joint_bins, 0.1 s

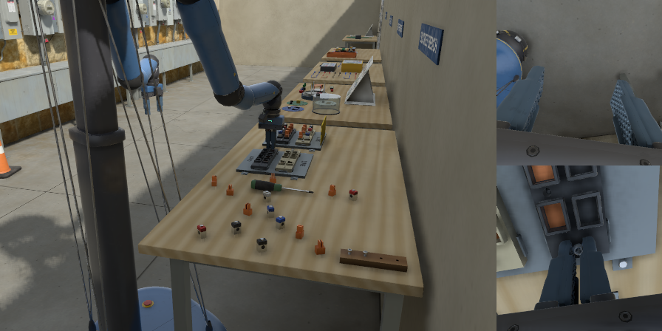R joints -15 25 64 0 -89 -14, 564 -88 39, 0 0 -100, -48 88 0, 10. L joints 42 23 77 0 -100 -123, 446 548 98, 0 0 -100, 99 15 0, 68. Torso joints 818. Base. Camera -698 -1177 564, 68 65 -34, 69 -72 0

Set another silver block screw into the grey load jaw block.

128 128 129 128 128 128 53 128 128 128 128 128 128 183 128 128 128 128
